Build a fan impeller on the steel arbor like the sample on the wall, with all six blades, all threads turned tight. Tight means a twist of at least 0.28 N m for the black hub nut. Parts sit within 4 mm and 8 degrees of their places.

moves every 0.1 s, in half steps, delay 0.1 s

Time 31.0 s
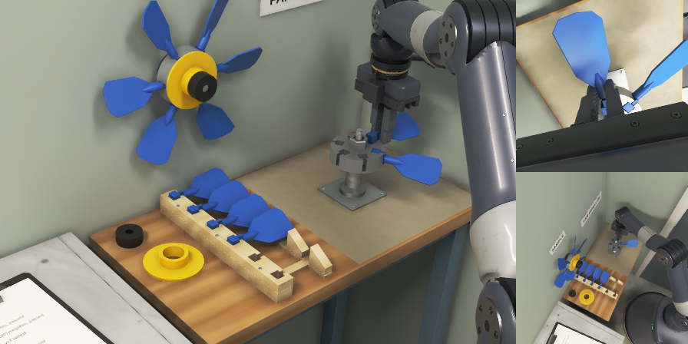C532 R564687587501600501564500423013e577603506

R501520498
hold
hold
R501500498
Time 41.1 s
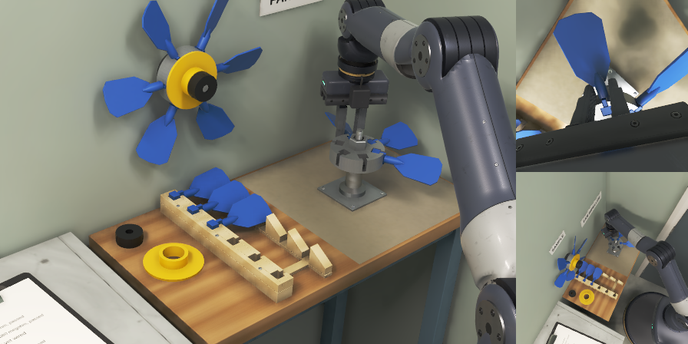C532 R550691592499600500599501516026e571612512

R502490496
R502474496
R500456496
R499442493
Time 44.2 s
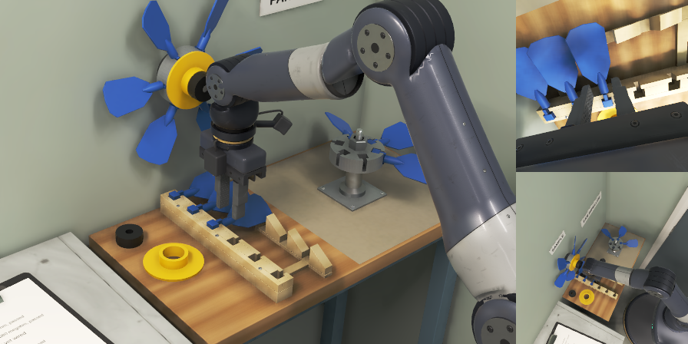C532 R498697540500600500565500424030e547596485

hold
R503500499
hold
R501502498
R498512495
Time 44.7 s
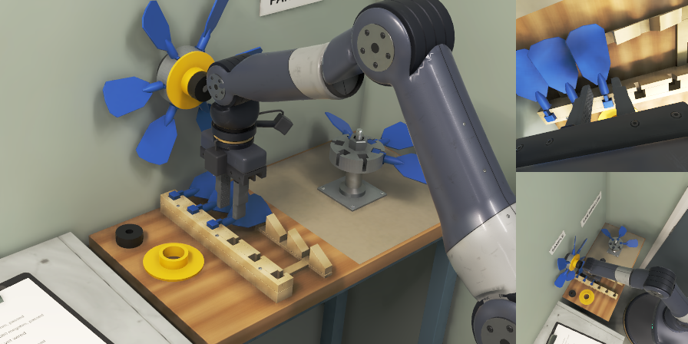C532 R498697540500600500564500423030e547596485

R492524492
R492530492
R494528493
R498516495
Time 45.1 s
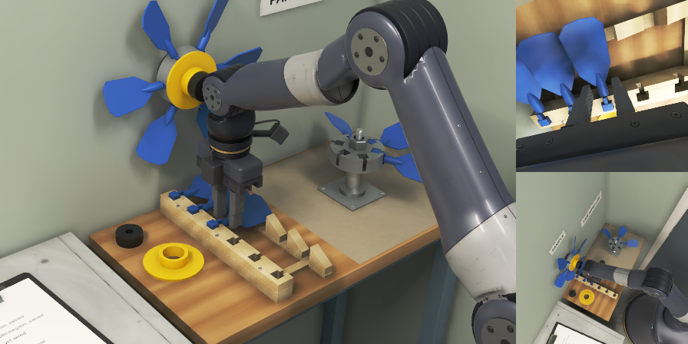C532 R497702539500600500564500423030e545598486

hold
hold
R501498498500500500470
hold
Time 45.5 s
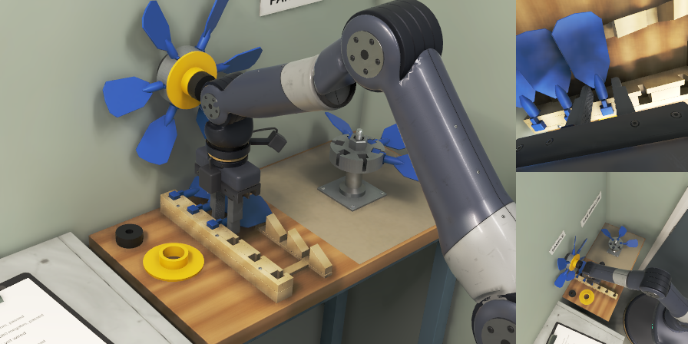C532 R496704538500600500564500423030e545599486

hold
hold
hold
hold
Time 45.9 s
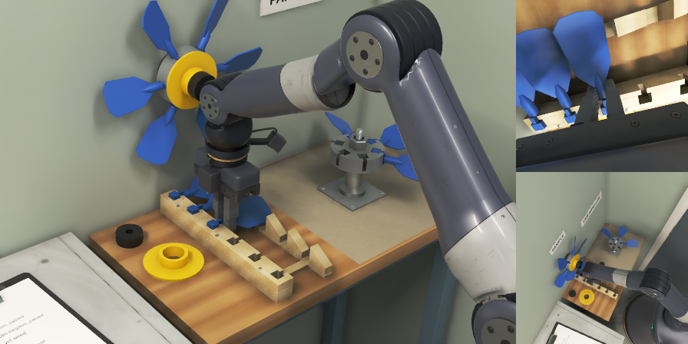C532 R496704538500600500564500423013e544599486

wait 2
R504480502
R505462502500498500500
R514454513500484500500
R527458529500466500500
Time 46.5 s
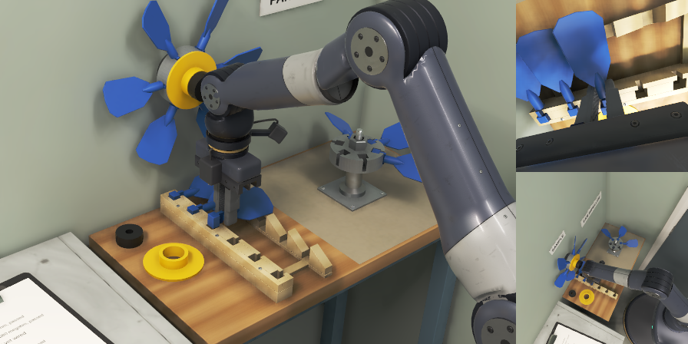C532 R496699539500600500566500425013e546597485

R545464552500438500500
R563472571500414500500
R570476579500402500500
R571474582502398501500
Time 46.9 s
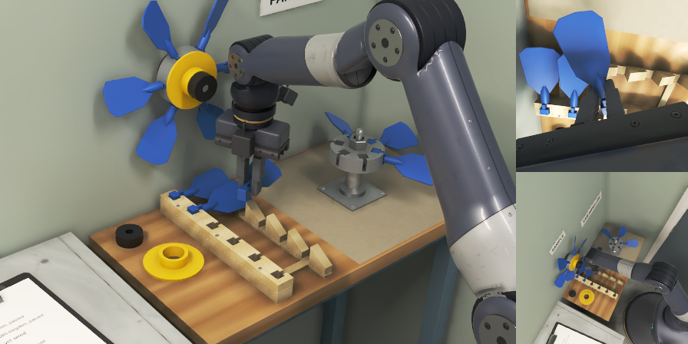C532 R507692551500600500594500467013e551596488

R572470580502396501500
R574468576501396498500
R572464571501398498500
R570460570500396500500
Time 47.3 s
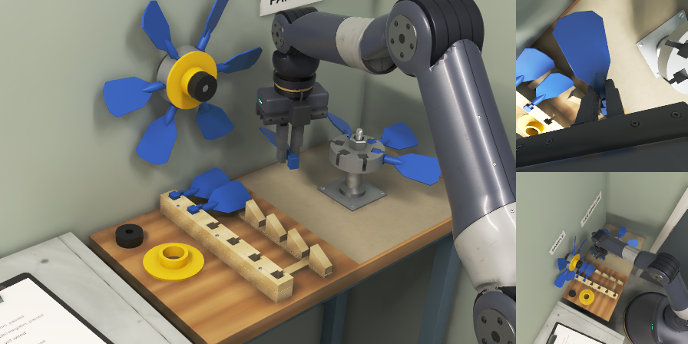C532 R523686568499600500591500543013e559598495

R569466567500400500500
R562478558503412499500
R542502538503440499500
R521522518500470500500
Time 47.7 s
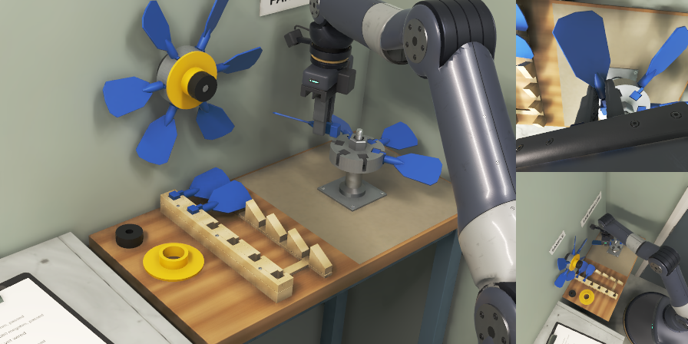C532 R537680582499600501543500590013e565602503

R507520505500488500500
R502506501
hold
R501498498500500500500
hold
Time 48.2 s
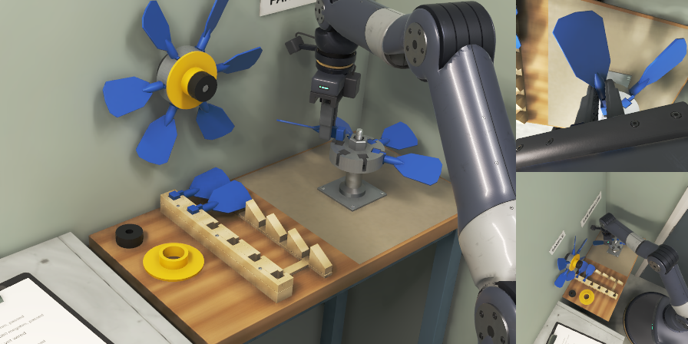C532 R539684583499600500535500594013e566605505

R500500496
R501504494
R501510494
R502516496
R501520498
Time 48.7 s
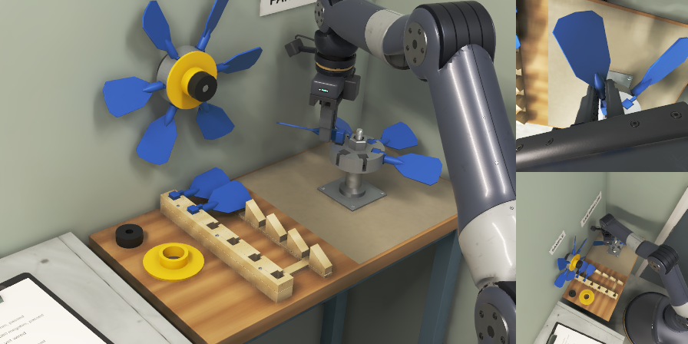C532 R539685583499600500535500594013e566604505

R501520498
R501520498
R501518498
R501510498
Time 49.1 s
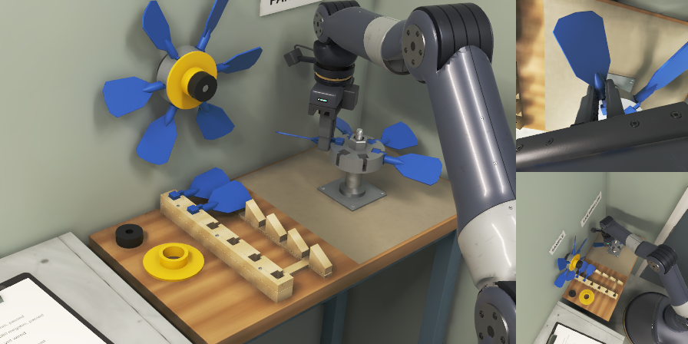C532 R539689583499600500535500594013e566606506

hold
R501500498
hold
R501500498500500500517
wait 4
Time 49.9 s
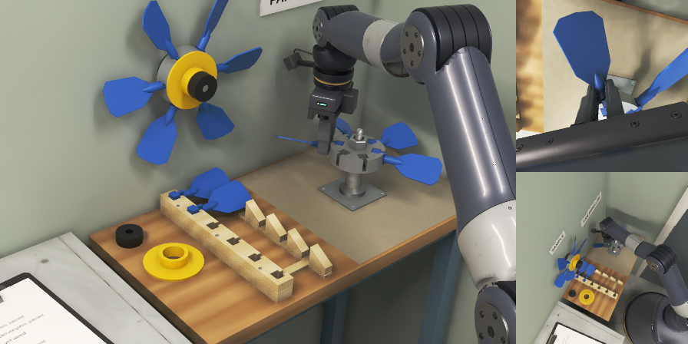C532 R539691583499600500535500594013e566606506

hold
hold
hold
R501494498
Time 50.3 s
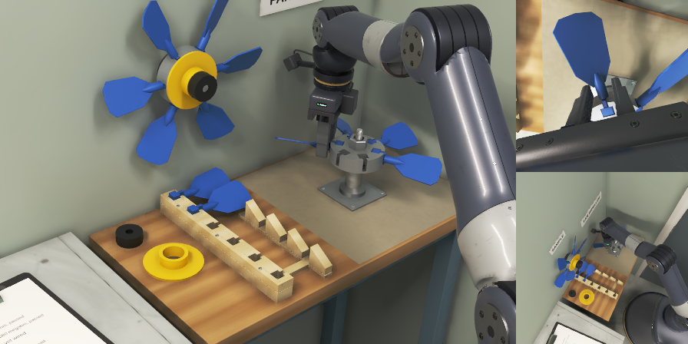C532 R539691583499600500535500594030e566606506

R501480498
R500462496500502500500
R489456484497518501500
R475464467495538502500
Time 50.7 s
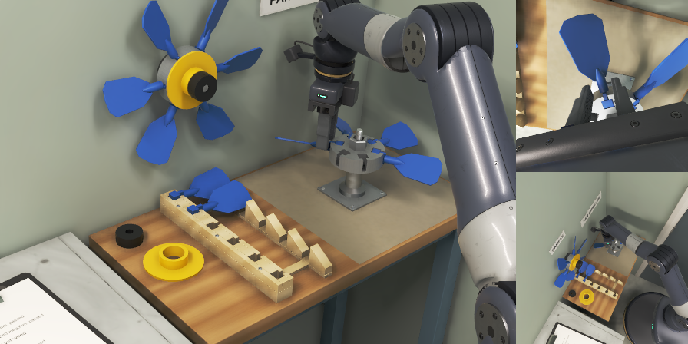C532 R538686582499600500537500593030e566605505

R454486445493566506500
R440508428492588509500
R431520424491598511500
R429524427491600511500
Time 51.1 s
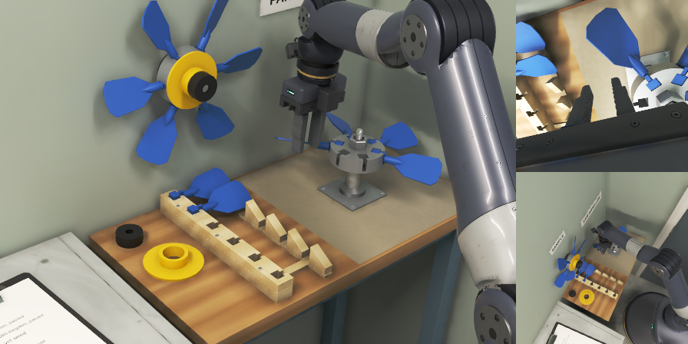C532 R527685570493600496579508561030e564599499

R424526434494602513500
R423522442498602514500
R421518452500600515500
R418518457502600516500
